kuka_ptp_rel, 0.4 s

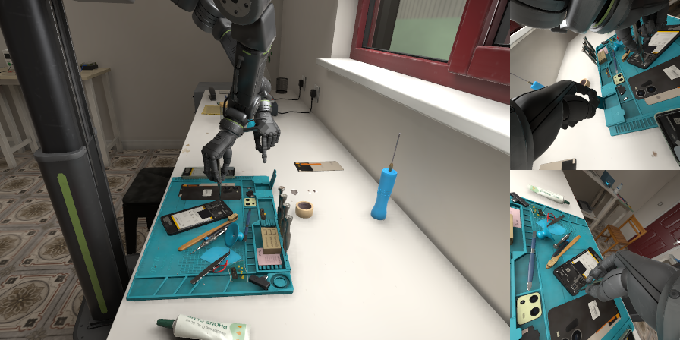R joints 64 25 -133 85 -89 67 36, 280 -220 828, 0 -4 -100, -88 -48 2, 2, tips 13 32 104, 21 46 105, 5 47 105, -8 35 52, -18 33 47. L joints 59 -2 -121 53 114 -18 -44, 421 -119 842, -6 0 -100, -13 99 1, 0, tips 28 -65 79, 24 -89 104, 5 -33 54, -8 -32 49, -18 -31 46. Torso joints 924. Base. Camera 189 -866 1180, 25 86 -45, 96 -26 2

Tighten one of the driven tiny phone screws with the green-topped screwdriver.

R: PTP_REL {A1 -0.09, A2 0.20, A3 0.12, A4 -0.28, A5 0.45, A6 0.19, A7 -0.84}
R: GRIP(0.0)
